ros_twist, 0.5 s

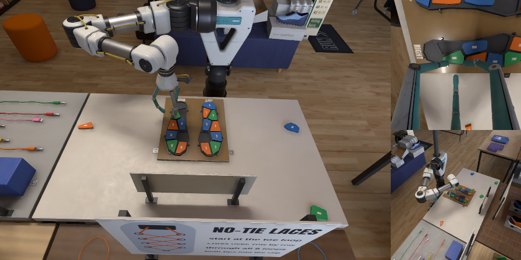R 332 -240 48, -1 1 -100, 85 -53 -1, 42, tips 0 -27 200, 24 14 199, -24 14 200. Base. Camera 992 -161 733, -63 3 -78, 1 100 3

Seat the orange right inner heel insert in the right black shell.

twist: {linear: {x: 0.036, y: -0.255, z: 0.001}, angular: {x: 0.00, y: -0.01, z: -0.41}}
gripper: {position: 0.042}
thumb: {thumb_x: 0.000, thumb_y: 0.000, thumb_z: 0.000}
index: {index_x: 0.000, index_y: 0.000, index_z: 0.000}
middle: {middle_x: 0.000, middle_y: 0.000, middle_z: 0.000}
cmd_vel: {linear: {x: 0.000, y: 0.000}, angular: {z: 0.000}}
